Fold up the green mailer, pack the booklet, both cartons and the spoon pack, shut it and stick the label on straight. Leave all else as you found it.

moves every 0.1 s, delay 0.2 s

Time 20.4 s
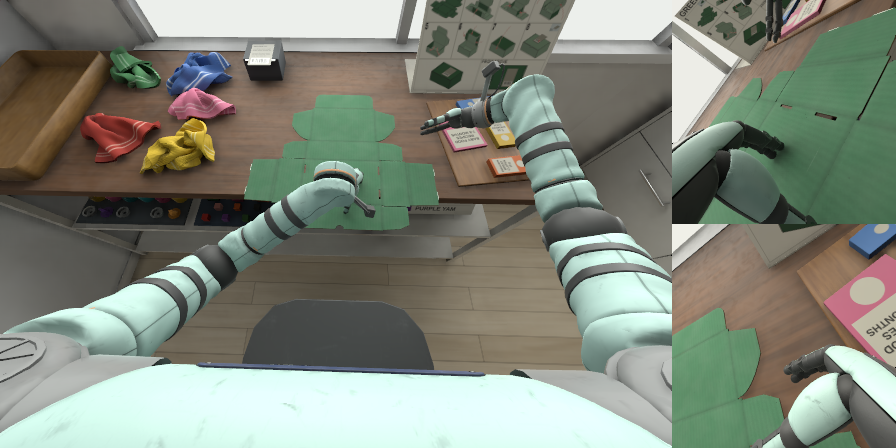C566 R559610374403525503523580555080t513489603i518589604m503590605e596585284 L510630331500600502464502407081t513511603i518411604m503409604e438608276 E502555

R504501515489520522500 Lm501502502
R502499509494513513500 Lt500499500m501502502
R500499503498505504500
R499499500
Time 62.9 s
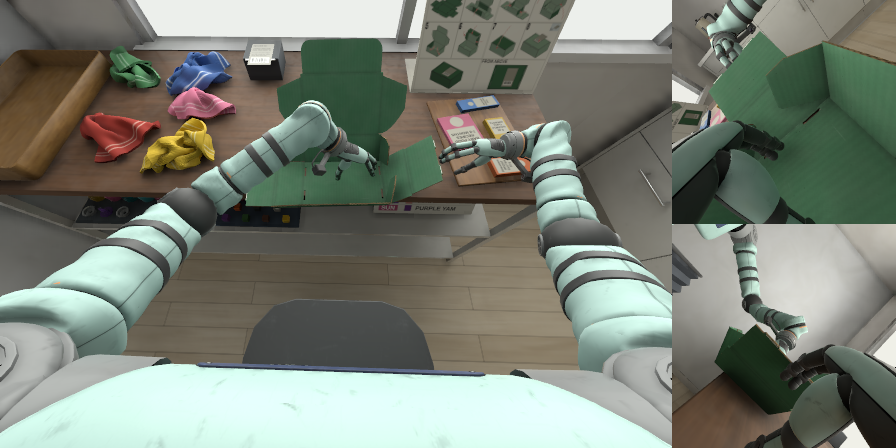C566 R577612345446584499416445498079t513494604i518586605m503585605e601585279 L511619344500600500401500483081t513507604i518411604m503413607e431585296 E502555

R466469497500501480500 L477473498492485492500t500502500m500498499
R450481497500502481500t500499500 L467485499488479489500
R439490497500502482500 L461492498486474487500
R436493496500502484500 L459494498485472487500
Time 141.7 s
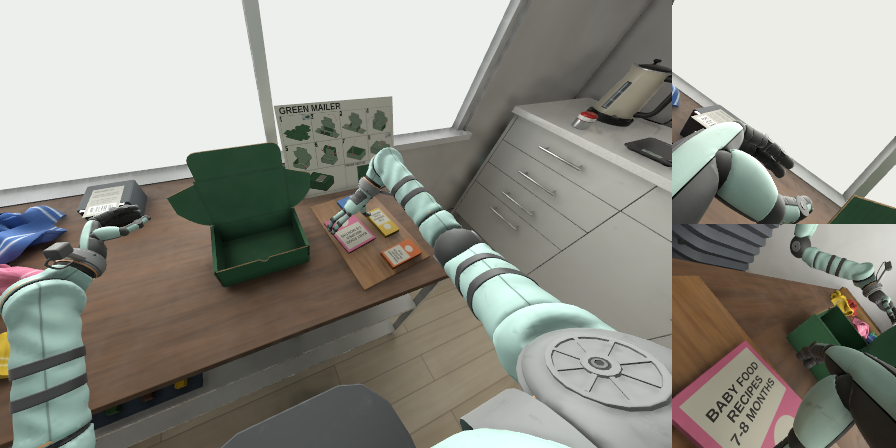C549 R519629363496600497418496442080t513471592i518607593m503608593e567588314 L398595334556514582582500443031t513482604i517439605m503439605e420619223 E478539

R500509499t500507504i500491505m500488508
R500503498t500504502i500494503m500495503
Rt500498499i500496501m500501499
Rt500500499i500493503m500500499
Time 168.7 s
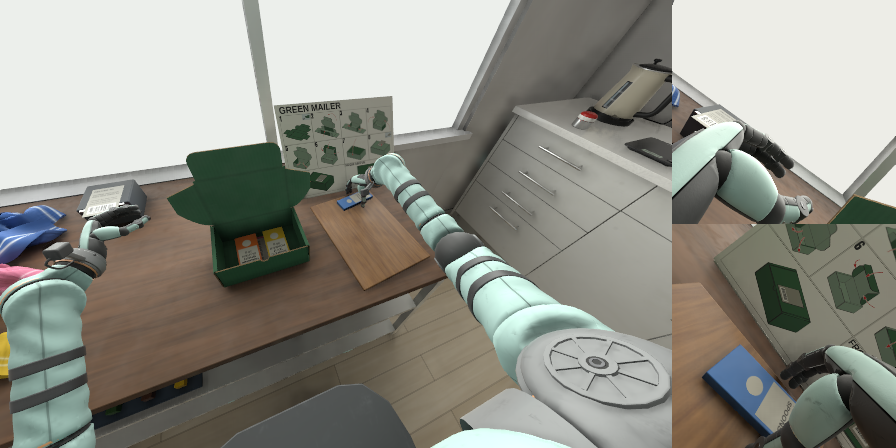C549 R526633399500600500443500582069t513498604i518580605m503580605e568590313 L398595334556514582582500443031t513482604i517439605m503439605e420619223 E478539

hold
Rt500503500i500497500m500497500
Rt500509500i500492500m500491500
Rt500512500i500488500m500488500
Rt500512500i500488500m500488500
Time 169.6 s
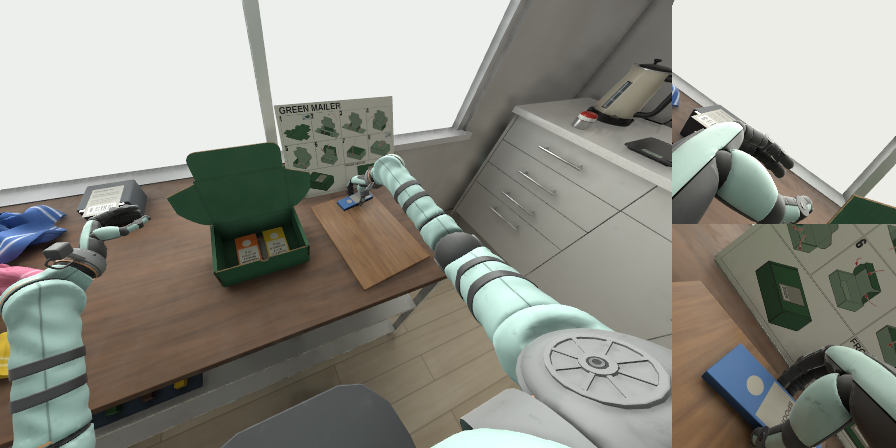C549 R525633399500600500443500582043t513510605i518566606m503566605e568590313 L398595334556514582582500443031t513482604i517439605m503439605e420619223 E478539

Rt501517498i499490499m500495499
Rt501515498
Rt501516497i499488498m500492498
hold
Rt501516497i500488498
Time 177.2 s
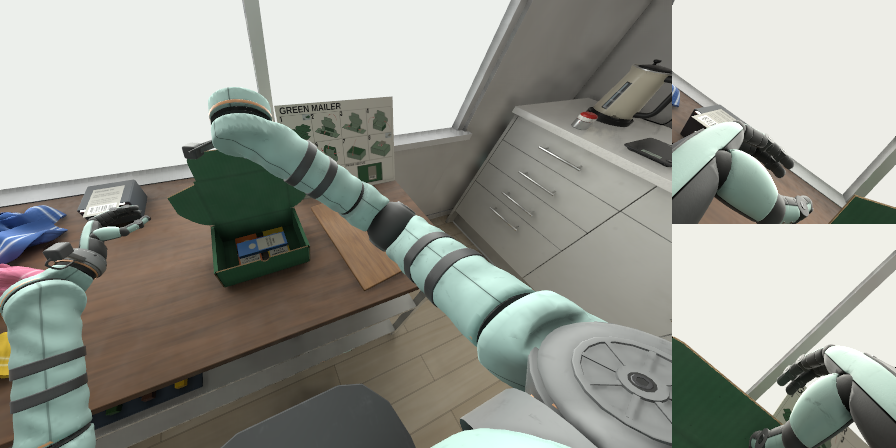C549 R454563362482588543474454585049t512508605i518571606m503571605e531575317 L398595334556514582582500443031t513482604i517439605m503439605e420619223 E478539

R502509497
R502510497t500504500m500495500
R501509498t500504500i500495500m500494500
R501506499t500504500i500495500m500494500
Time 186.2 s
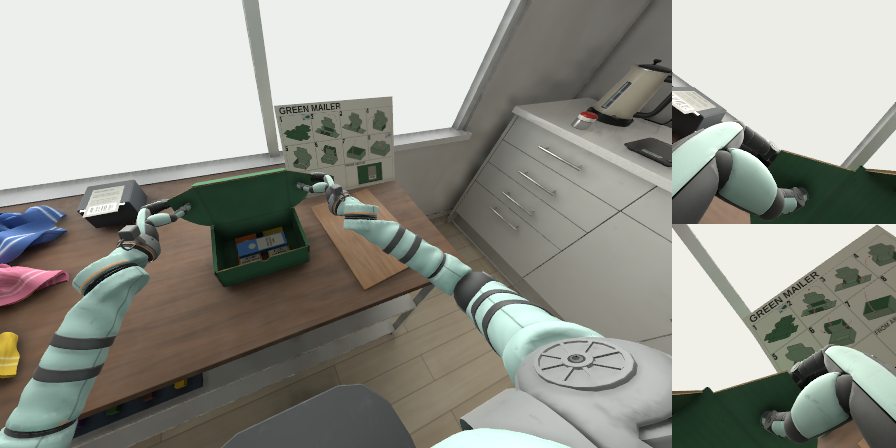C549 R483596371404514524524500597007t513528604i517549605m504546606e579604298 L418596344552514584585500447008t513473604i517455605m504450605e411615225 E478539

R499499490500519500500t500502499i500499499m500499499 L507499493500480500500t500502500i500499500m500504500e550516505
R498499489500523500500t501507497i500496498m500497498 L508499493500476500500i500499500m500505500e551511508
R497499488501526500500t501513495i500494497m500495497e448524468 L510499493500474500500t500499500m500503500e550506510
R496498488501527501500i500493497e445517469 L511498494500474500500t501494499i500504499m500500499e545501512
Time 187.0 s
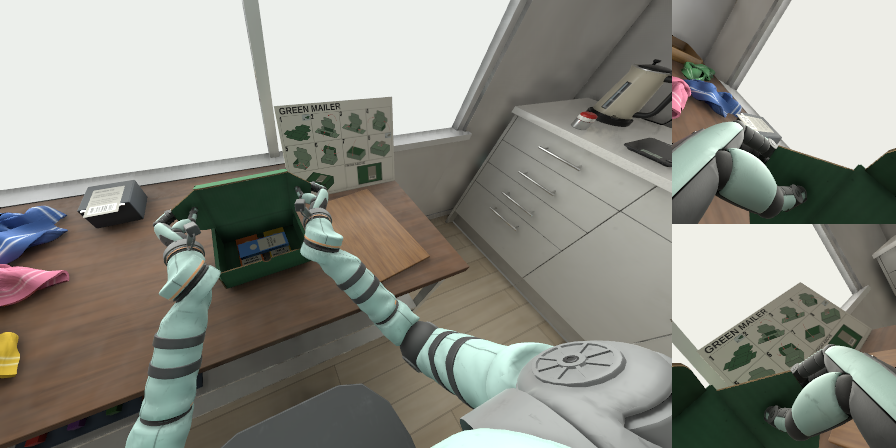C549 R482596364429514568569500572000t512533603i518545604m503545606e550621276 L423596339501514599600500499003t513469604i518453605m503454605e443622229 E478539

R487499490t502507498i499495498m501492496 L516498502t501495498i499507497m501508496e499498505
R487499492 L515498503e499498506
R493503489499499499500m501494497 L512502497499501500500m501506497e502500499
R501507484498499499500t500509497i500496499m500495498 L511507488498501500500t500492497i500505498m500505498e504503490
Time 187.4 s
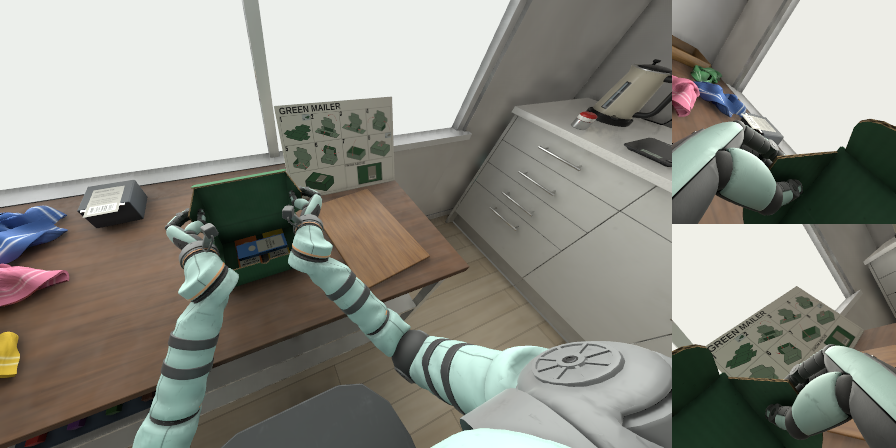C549 R477596360430514570570500571000t513532604i517544604m504544605e546621274 L429596340500514599600500500000t513468603i517455604m504455604e443622231 E478539

R503511481498499499500 L512510484497501500500e504505486
R503514482498499498500t500508497m500492496 L511514485496501500500t500493498i499507498m500508497
R503517485497499497500 L509517487496501500500
R502519487497499497500t500507497i500493497m501491495 L508519489496501499500
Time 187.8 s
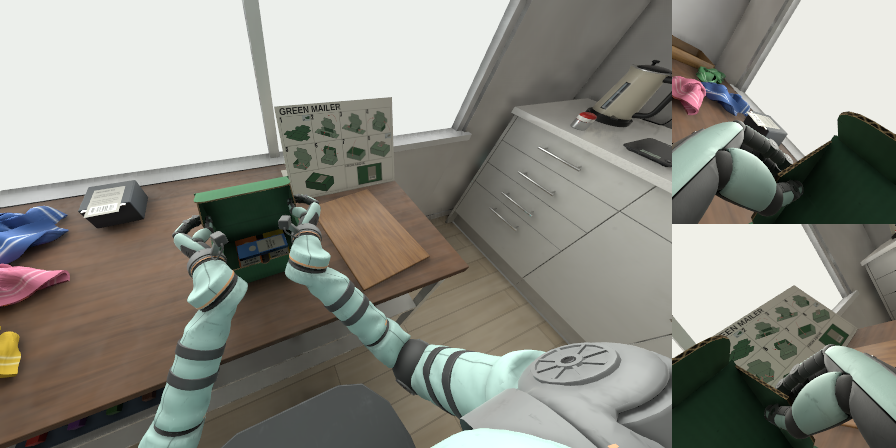C548 R479600353430517570571500571001t513533603i517547605m503546606e548624269 L433600334499518598600501501001t513467603i518453604m504453606e445624225 E478539

R502521488497499498500 L507520491496501499500
R501521490496499498500 L506520493496501500500
R499514494 L505514497
R498505497e504500501 L503505499
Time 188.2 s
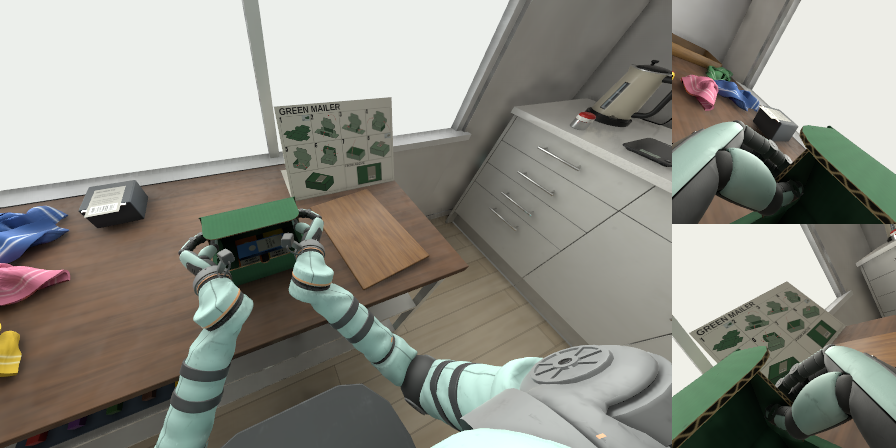C549 R482609348431523569571500571001t513533603i518546604m504546605e551625262 L435608328499523597600501501001t513467603i517454605m504454606e447625219 E478539

hold
hold
R498500498t500507498i499495498m500493497
Rt500503499i500498499m500497499
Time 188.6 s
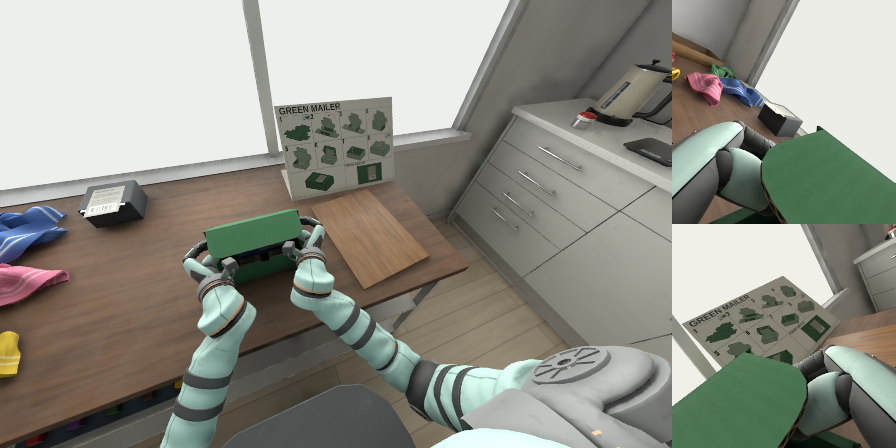C549 R482610347431523569571500571001t513532603i518546604m504545605e552625262 L435610328499523597600501501001t513467603i517454605m504454606e447626218 E478539

R499500497t500499500i500501500m500501500
R500500497
R501500496t500498500i500501500m500502499
R502499494t500497500i500501500m500502499 Lt501493498m500508495
R505499489t500495500i500503499m500505499
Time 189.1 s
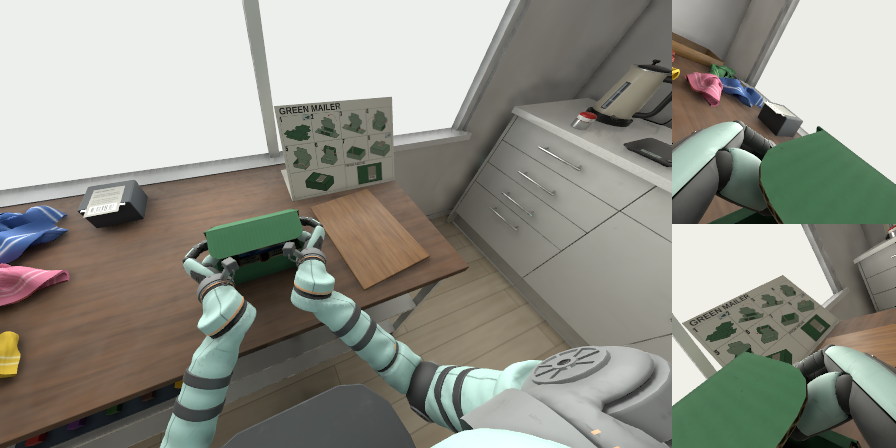C549 R482610347431524568571500571004t513532603i518549605m504548606e553626261 L435610328499524597600501501001t513467603i517454605m504454606e447626217 E478539

R510499485t500488501i500510500m500513500
R520498483t500483501i500518499m500520499
R530497485i499517500m499517499e530501486 Lt501491497m501505498
R539496496i499508500m499508500e537498494
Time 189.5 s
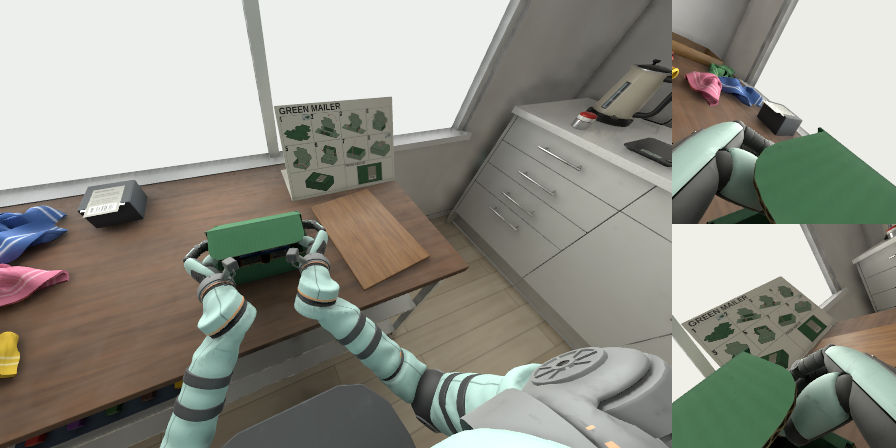C549 R487610341431524568570500571026t513521604i519560605m504560605e558626255 L436610328500524597600500500000t513468604i517456604m503456604e447625217 E478539

R541492506501498498500m499501501e532497496
R522471504502492490500i500498501m500498501e519496509
R497450496504486481500e507495532
R481447491505482477500e499492547
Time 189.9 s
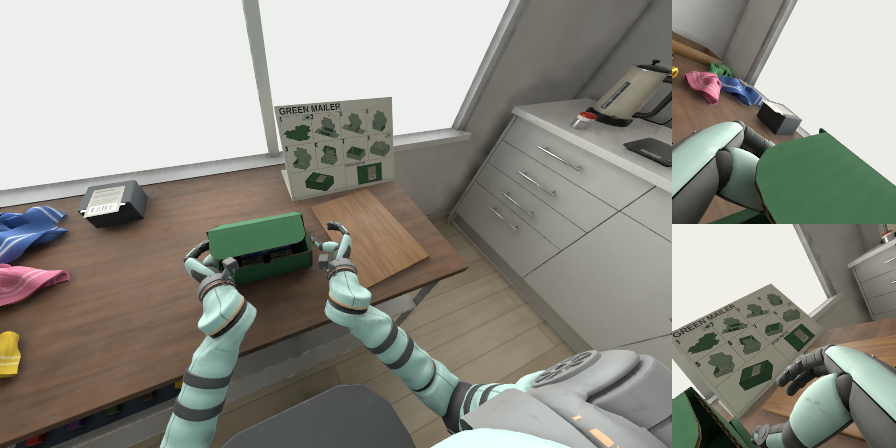C549 R501604340429528564566495575043t513512604i518568605m503568605e570625255 L435610328500524597600500500000t513468604i517456604m504456604e446626217 E478539

R472456489505480476500e490489551
R460469487506479475500e480487550
R450482485506479474500e472485547
R444490484506479473500e465482543
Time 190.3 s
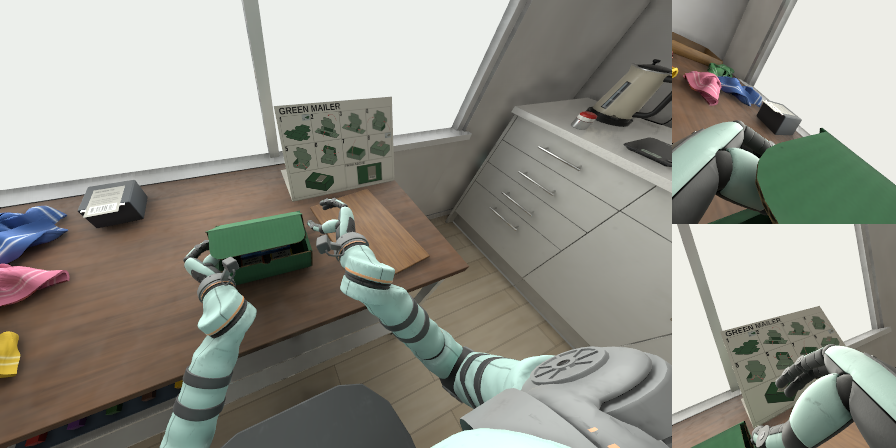C549 R492587336426547548540472588042t513512604i518567606m504567605e566621276 L436610328500524597600500500000t513468604i517456604m504456604e447626217 E478539

R441493484505478473500e459478539
R439494483505478473500e454475536
R442496483505479474500e454473530
R457506488503484481500e470480519
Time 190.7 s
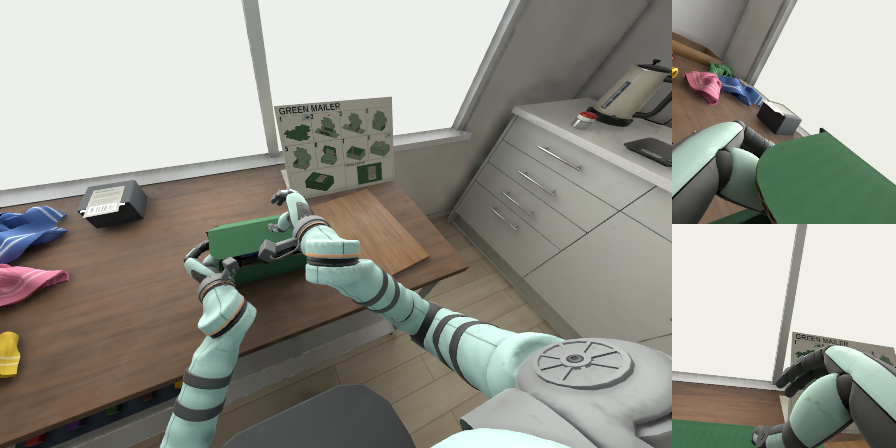C549 R467584329438572532495456590042t513512604i518567606m504567605e548612293 L436610328500524597600500500000t513468604i517456604m504456604e447626217 E478539

R474514492502490489500e489489510
R488510496501495495500
R497503499
hold
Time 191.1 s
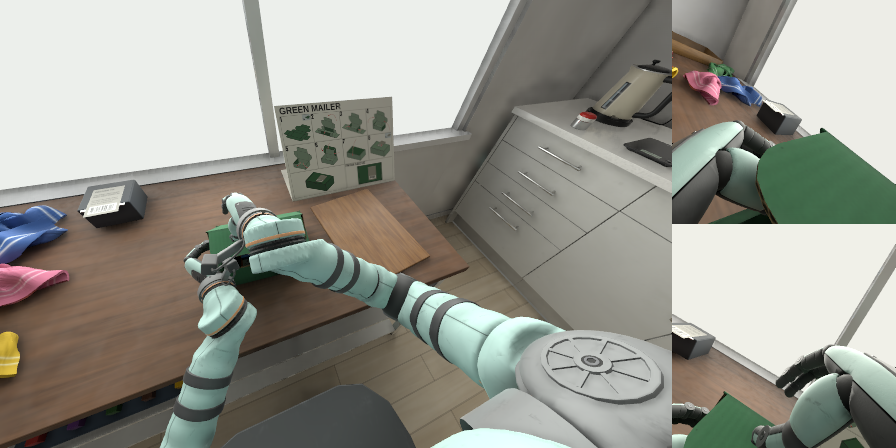C549 R451588324453585525466456583042t513512604i518567606m504567605e540606299 L436610328500524597600500500000t513468604i517456604m504457604e447625217 E478539

Lt499490497m500506497
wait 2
R501499499
hold
R501498499
hold
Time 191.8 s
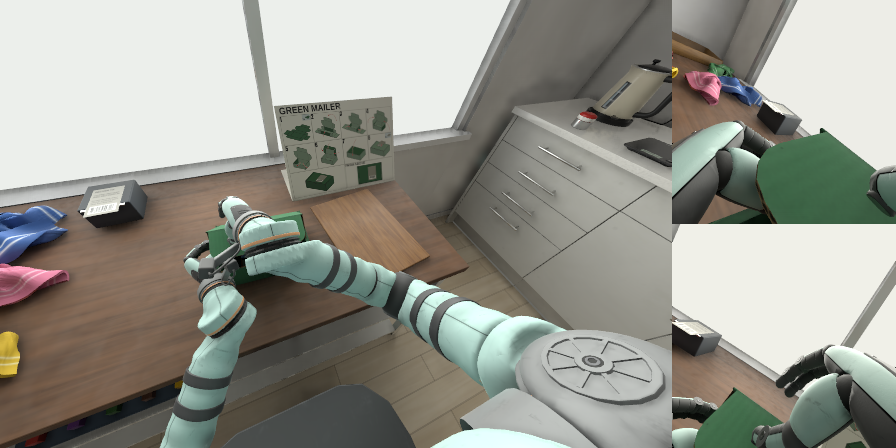C549 R451589324453585524465457583042t513512604i518567606m504567605e540606299 L436610328500524597600500500000t513468604i517456604m504457604e447625217 E478539

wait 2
R503504499500503500500 Lt500495498i500502499m500503498
R506508498500506500500 L500499498t500501500i500501500m500501500
R504507498 L500499497i500499500m500499500
R501505500 L501499497t500501500i500498500m500498500
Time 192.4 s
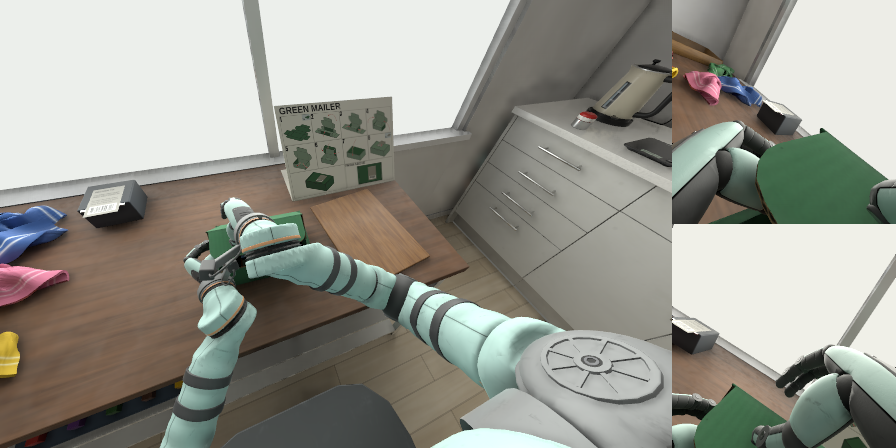C549 R453591324454585526469457585042t513512604i518567606m504567605e540608296 L436610327500524597600500500001t513469604i517456604m504456604e447626217 E478539

R500504501501501500500 L501499496t499502500i500497500m500497500
R500502500 L501498493t500503500i500497500m500497500
R500501499500500500500 L502498488t499508500i500491501m500489501e497501491
Rt499499501 L502499482t500513500i500485501m500484501e496502485
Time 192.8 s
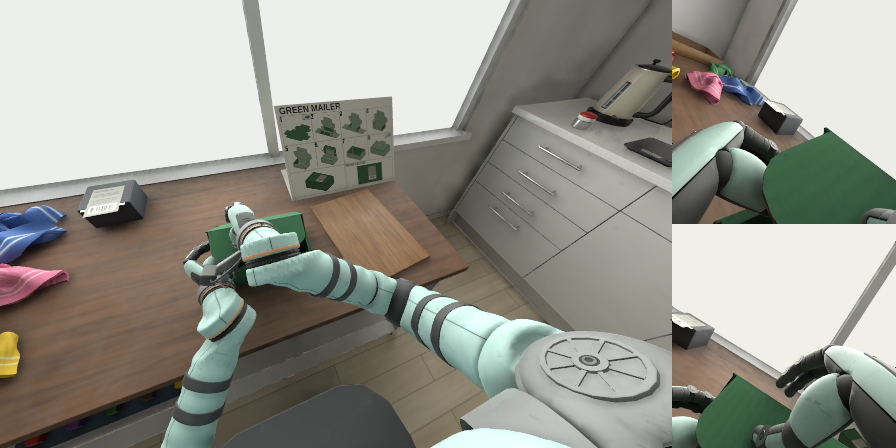C549 R453593324454585528470456585042t513512604i518567606m504567605e541608296 L436610326500524597600500500006t513472604i517453604m504454605e447626215 E478539

L496497474t500517500i500481501m500480500
L487497468t500519500i500480500m499481500
Rt499498500 L473496471t500519500i500480500m499481500e481500472
L463496478499502501500t500516500i501481500m499481500e469498478
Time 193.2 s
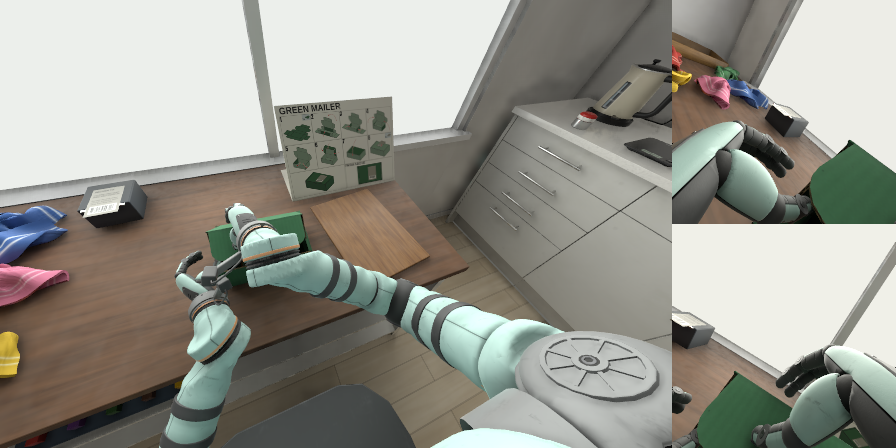C549 R453593324454585527470456585042t513512605i518567606m504567605e541609296 L432609314500524597600500500048t513491605i517431605m504430605e445627205 E478539

R500499500 L470498494495512506500t500515499i500488500m500485500e452493487
Rt499499500 L482500508490522512500i500493499e434486498
L488500514487526514500i500497499e424476506
L489500515487527515500e422464511
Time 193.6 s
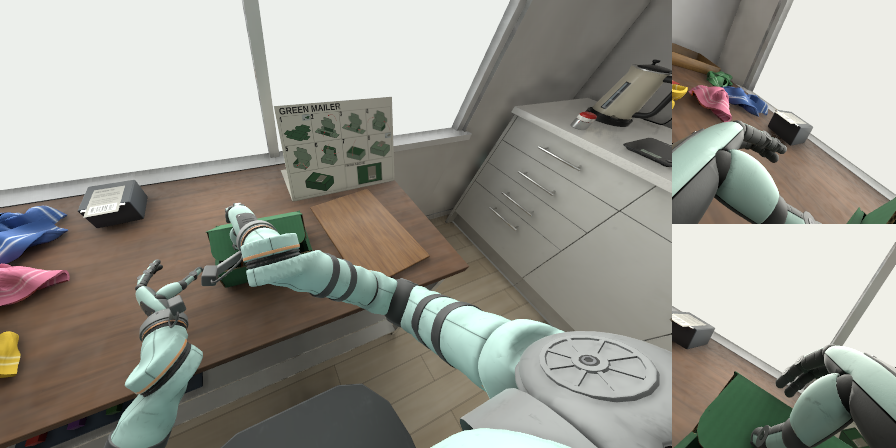C549 R453593324454585527470456585043t513511605i518567606m504567605e542608296 L422610312515532593598509482081t513507604i517415605m503414606e424624199 E478539

L490500516487528515500e424453515
Rt499501499 L490500516486528515500e430443520
L492501519486528515500e439436528
Rt500501499 L495502522486527515500e451431536
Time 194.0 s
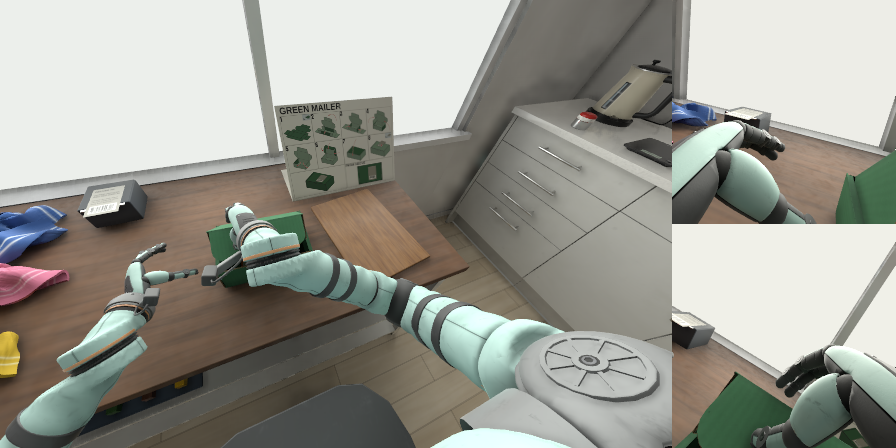C549 R453593324454585527470456585043t512511605i518567606m504567605e542608296 L419611318540556573578521441081t513509604i518413605m503413605e393605205 E478539

L498503524486527515500
L500503526486528515500
L502504528486528514500
L502504530486527515500e504436562
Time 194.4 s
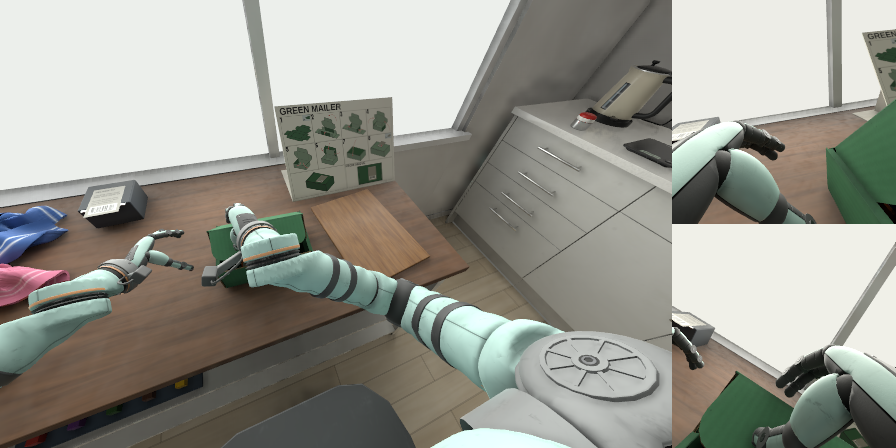C549 R453593324454585527470456585043t512512604i518567606m504567605e542609296 L418615328549578540542519411081t513509604i518413605m504413605e377576223 E478539

Rt500500501 L502503530487525515500e516455559
L506503528489524514500
L515505520492519510500
L521507512494512506500
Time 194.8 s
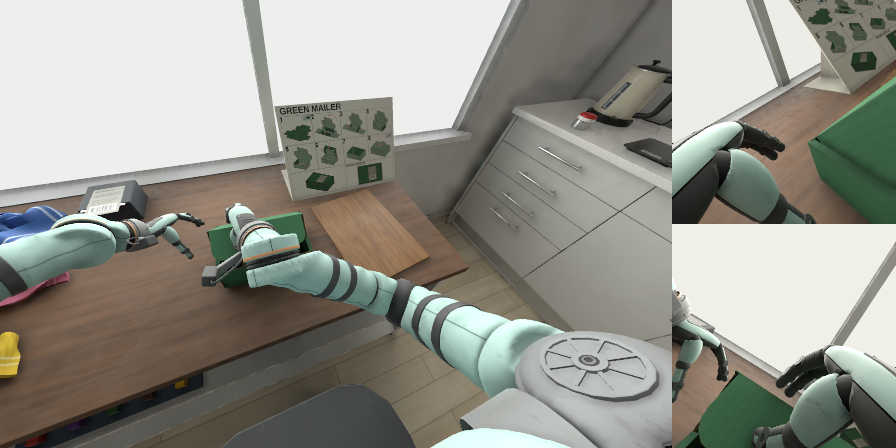C549 R453593324454585527470457585043t512512604i518567606m504567605e542609296 L419619340539592506502506400081t513509604i518413605m504413605e382558246 E478539

L524509506497506504500
L524509502
L516505500
L506501499
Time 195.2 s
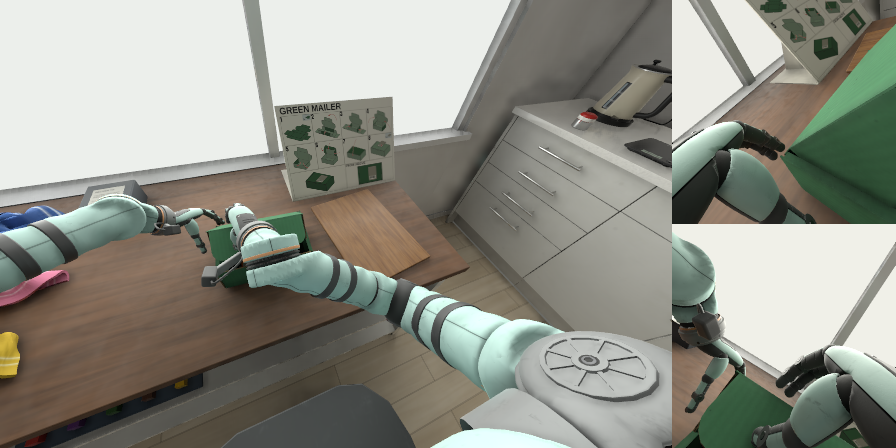C549 R453593324454585527470457585042t512512605i518567606m504567605e542609296 L428623343534594496490500401081t513509604i518413605m504413605e388561255 E478539

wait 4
L502498499
hold
hold
hold
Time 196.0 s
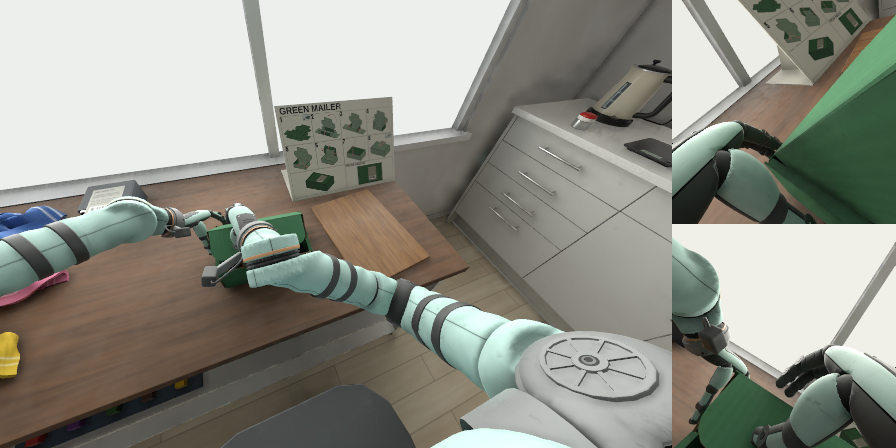C549 R453593324454585527470456585042t513512605i518567606m504567605e542609296 L429624343534594497490500400081t513509604i518413605m504413605e389561255 E478539

R500500500t501500499 L503498495
R500501501 L504498491
R500502501 L503498491
R500504501 L503499494
R500506502501501501500 L502499497
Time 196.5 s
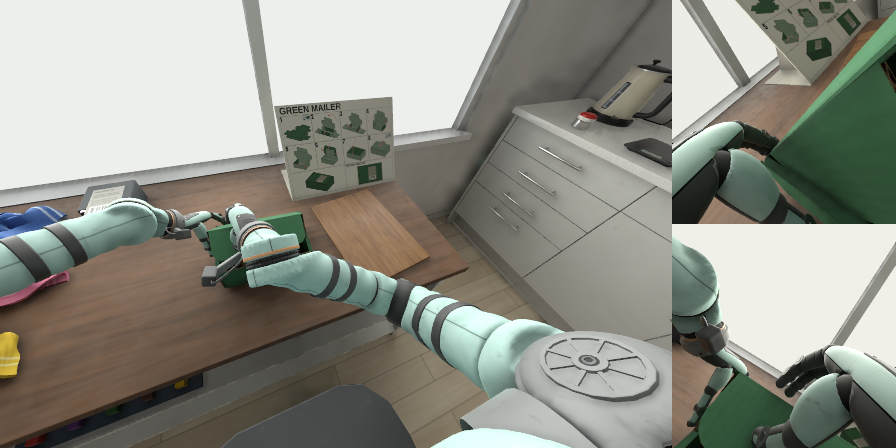C549 R453594324454585527470457585043t513511604i518567606m504567605e542609296 L430623341534594497490500400081t513509604i518413605m504413605e387560254 E478539

R499508504
R499509505500500500500t500500501
R499509506498500499500
R498508507495500498500t499500501 Li501502501
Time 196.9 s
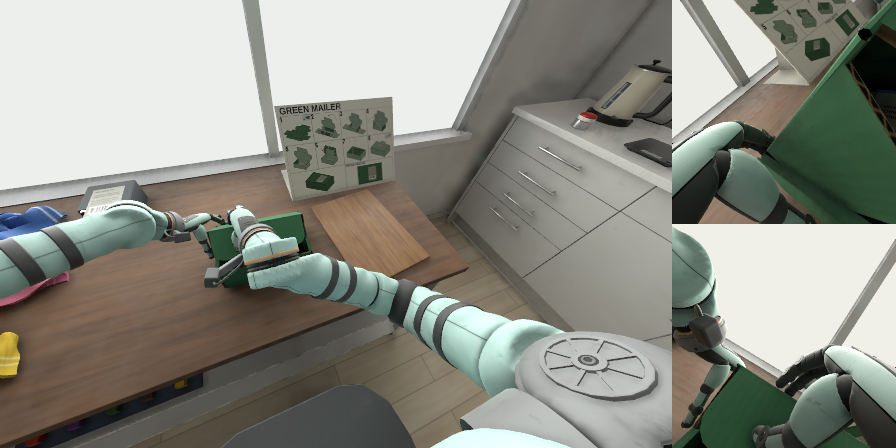C549 R452597326454584528471456585042t514512604i518567606m504567605e544609296 L430623340534594497490500400081t513509604i517411604m504413605e387560253 E478539

R497507508492500498500e496495506
R498505508493500498500t498500500 Li501503501
R499505506496500498500 Li501505501
R500506502501500500500t498502500
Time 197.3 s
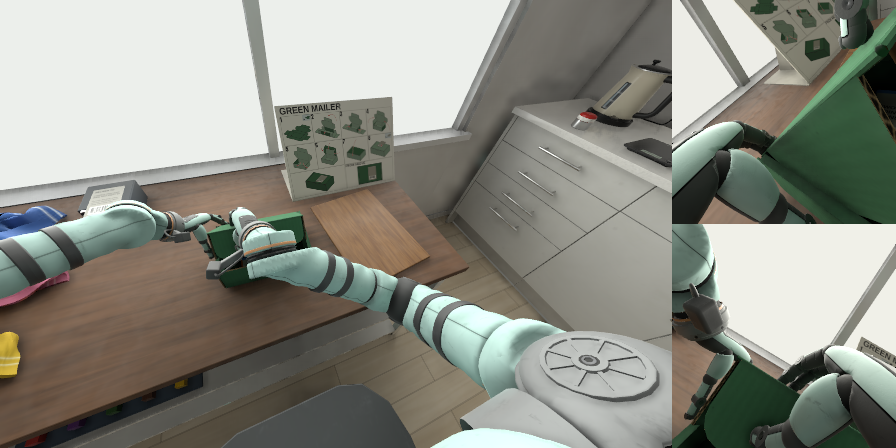C549 R451601329457588519470466589044t513510605i518567606m504567605e542607298 L430623340534594497490500400081t513509604i518410604m504413605e387560253 E478539

R502507497506500502500 Li501504501
R503508495509500503500
R503509495509500504500t498503500 Li500504501
R502509495509500503500t498504500 Li500505501
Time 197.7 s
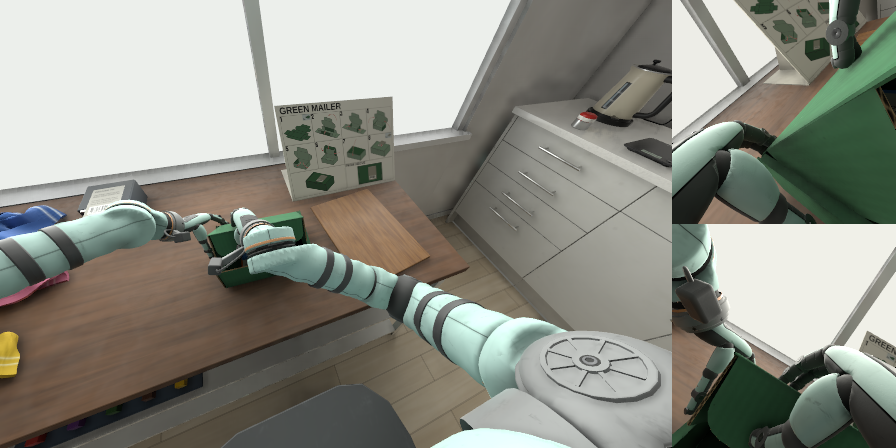C549 R451604329456587523470461587045t513510605i518567606m504568605e545608297 L430623340534594497490500400081t513509604i518413604m504413605e387560253 E478539

R502509495509500503500 Li500507502
R502509496509500503500m500499500 Li500509502
R502510496509500503500 Li500510503
R502510496509500503500t498504500m500498500 Li500510502
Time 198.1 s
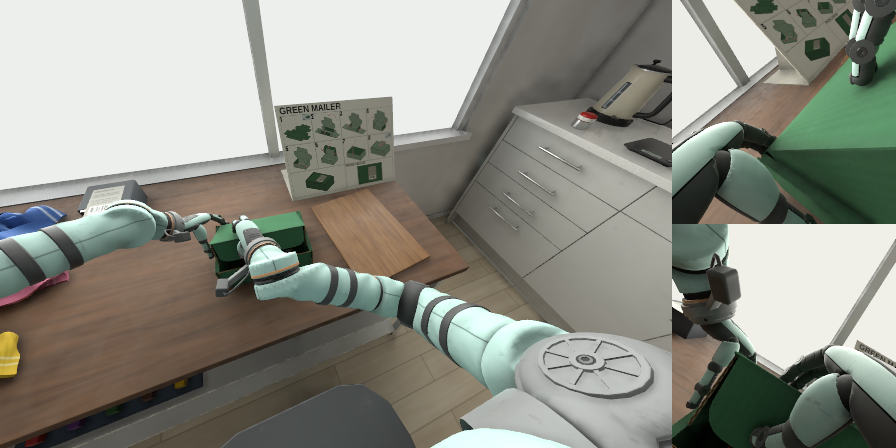C549 R452607327452581534472449581044t513511605i518567606m504568605e550611295 L430623340534594497490500400081t513509604i518414605m504413605e387560254 E478539

R502509496509500503500 Li500510502
R501506498 Li501510502
Rt498503499m499498500 L502499498500501500500i501509502
Li501510502
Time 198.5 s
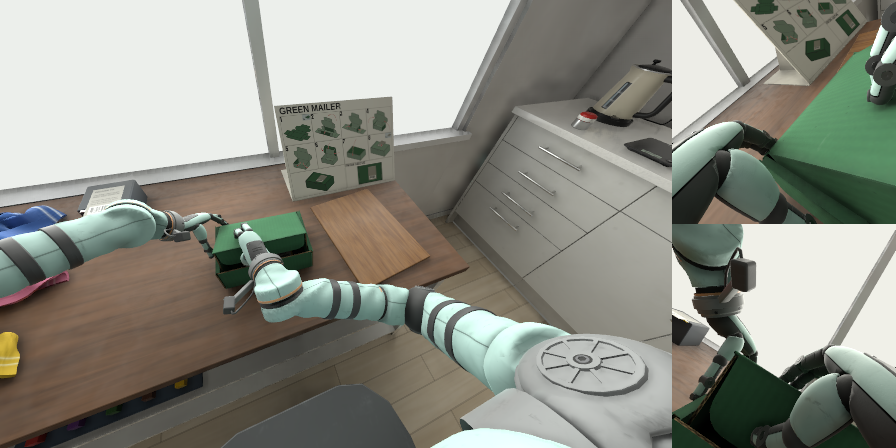C549 R452611326449574544475438574043t513512605i518567606m504567605e553612293 L430623341534594497490500400081t513509604i517418606m504413605e387560254 E478539

hold
R501499500t499500500i500503500m500501500
R502498496496500498500t499494500i500508500m500508500e498498503
R502496493490500495500t499493500m500509500
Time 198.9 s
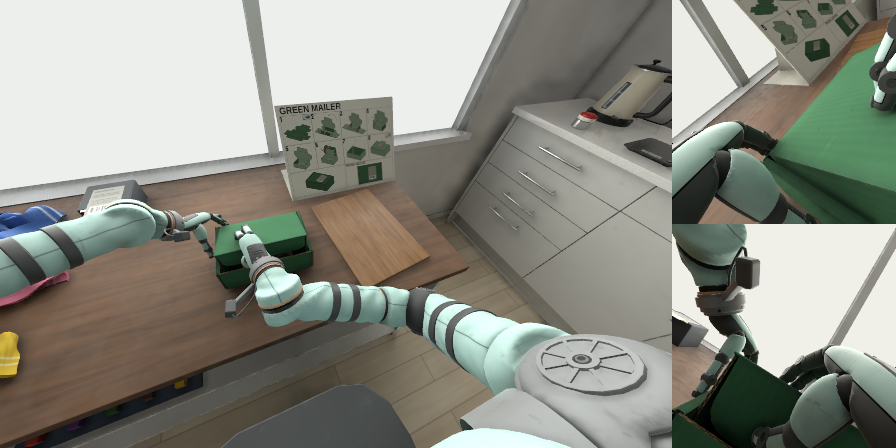C549 R452611326449574544475438574044t512511604i518567606m503567605e553612293 L430623341534594497490500401081t513509604i517419606m504413605e387560254 E478539

R502495493485500492500t499493500m500508500
R501495494482501490500t500496500m500503500 Li500506501
R501497494482502489500m501500500e476499496 Li500504500
R501500493484501490500t501500500m500498500e481493505 Li500501500
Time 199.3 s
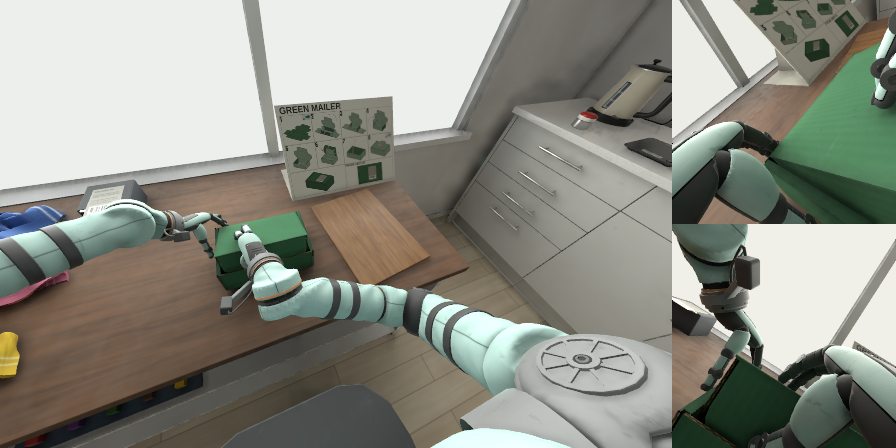C549 R453611323456585530470454584059t511503604i518575606m503576605e547613291 L431623340534594497490500401078t513509604i518424607m504413605e387560253 E478539

R501505494488501490500t501501500m500495500e486491509 Li500499500
R501507496492502490500m500494500e489491509 Li500490499
R501507497496502492500m500493500e492493507 Li500488498
R501507497498501495500m499492500e497495505 Li500490498
